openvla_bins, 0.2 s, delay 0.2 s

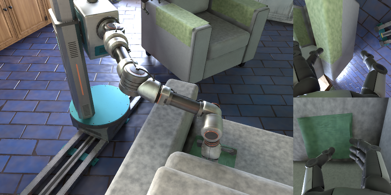R 278 276 1066, 17 71 68, -37 69 -63, 38, tips 0 -29 145, 23 27 147, 0 27 147, -23 27 147. L 51 -681 1869, 50 44 74, -73 67 10, 100, tips 0 60 145, 23 -102 129, 0 -58 147, -23 -102 129. Base. Camera 1476, 0 -75 -66

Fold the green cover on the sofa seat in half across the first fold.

137 104 123 122 125 132 105 128 126 128 128 130 128 128 130 128 128 130 128 128 128 128 128 128 128 203 128 128 128 128 128 128 128 128 128 128 128 128 128 128 128
